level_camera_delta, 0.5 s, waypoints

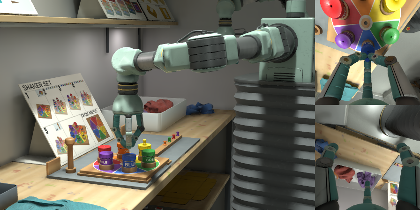R 302 141 2092, 0 100 0, -50 0 -87, 142, tips 0 -82 147, 71 41 147, -71 41 147. L -86 337 1337, 0 100 0, 82 0 58, 4, tips 0 9 146, 8 -5 146, -9 -5 145. Base. Camera 447, 0 16 99, 100 0 0

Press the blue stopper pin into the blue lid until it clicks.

R500500500500500500500 L500500502500500500496t500488494i485510490m515509490 B500500500
